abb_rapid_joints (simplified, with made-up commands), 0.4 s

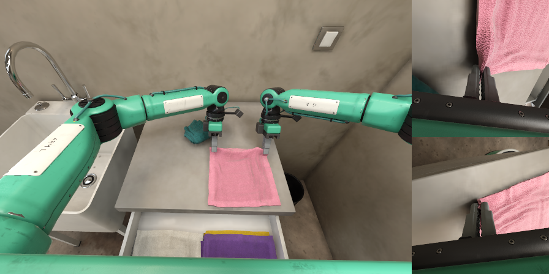R joints 87 37 -107 85 -72 89 -45, 560 -231 899, -44 0 -90, -90 0 44, 4. L joints 78 8 -92 69 103 -95 -30, 563 -26 904, -44 1 -90, -90 1 44, 4. Torso joints 672. Base. Camera 135 0 1460, 66 1 -75, 2 -100 0
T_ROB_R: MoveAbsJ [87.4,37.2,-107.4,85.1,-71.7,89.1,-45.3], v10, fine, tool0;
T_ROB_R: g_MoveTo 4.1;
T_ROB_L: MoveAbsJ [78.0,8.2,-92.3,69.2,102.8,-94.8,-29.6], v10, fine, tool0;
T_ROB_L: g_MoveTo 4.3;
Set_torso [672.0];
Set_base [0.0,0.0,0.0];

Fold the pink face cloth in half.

T_ROB_R: MoveAbsJ [86.9,36.1,-107.3,82.7,-71.7,89.3,-46.6], v30, fine, tool0;
T_ROB_R: g_MoveTo 0.0;
T_ROB_L: MoveAbsJ [77.7,7.1,-92.3,66.2,102.4,-95.1,-31.4], v30, fine, tool0;
T_ROB_L: g_MoveTo 2.7;
